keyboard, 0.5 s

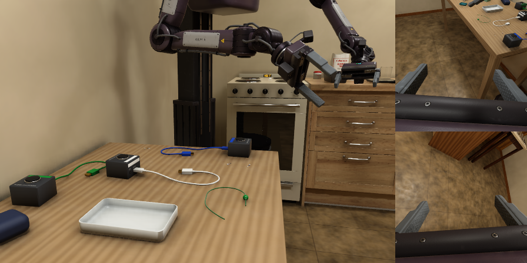R 303 80 755, 54 56 -63, -12 -69 -71, 110. L 549 103 1099, -48 42 -77, -83 8 56, 110. Base. Camera 306, 0 24 97, 100 1 0

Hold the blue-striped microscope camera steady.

R> d28 f17 w75 k22 q31 j27
